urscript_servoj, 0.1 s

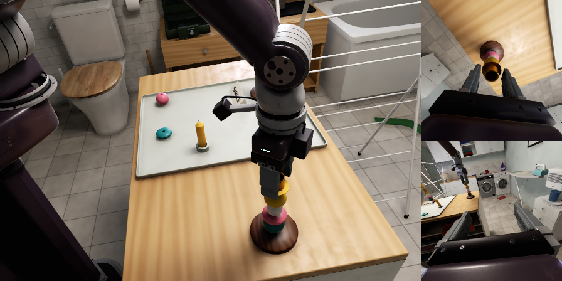R joints 86 59 27 120 -127 -69 158, 231 -239 182, 70 71 -7, 71 -70 2, 94. L joints 27 45 18 72 0 45 -14, 493 410 163, 0 -1 -100, -23 97 -1, 47. Torso joints 835. Base. Camera 693 110 565, -58 49 -65, 70 70 -10
servoj([1.5035, 1.0272, 0.4780, 2.0930, -2.2189, -1.2082, 2.7620]) # right
rq_move(0) # right
servoj([0.4758, 0.7813, 0.3166, 1.2526, 0.0076, 0.7926, -0.2525]) # left
rq_move(128) # left
set_torso([0.835])
set_base([0.000, 0.000, 0.0000])

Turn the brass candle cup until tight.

servoj([0.4748, 0.7796, 0.3194, 1.2529, 0.0055, 0.7892, 0.2205]) # left
